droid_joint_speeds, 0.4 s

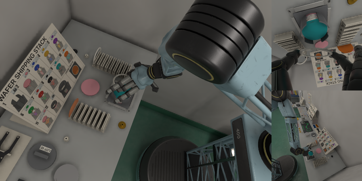R joints 6 57 -36 129 -45 -52 -35, 579 -319 152, 57 -10 -82, 42 89 18, 95, tips 0 -63 176, 30 114 165, 0 56 178, -30 119 162. Torso joints 747. Camera 640 159 1008, -13 -45 -88, -98 -9 19

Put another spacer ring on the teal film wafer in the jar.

[-0.15, 0.30, -0.07, -0.02, 0.17, -0.19, -0.59, 0.47, 0.000, 0.000, 0.000, 0.000, 0.000, 0.000, 0.000, 0.000, 0.000, 0.000, 0.000, 0.000, 0.001]
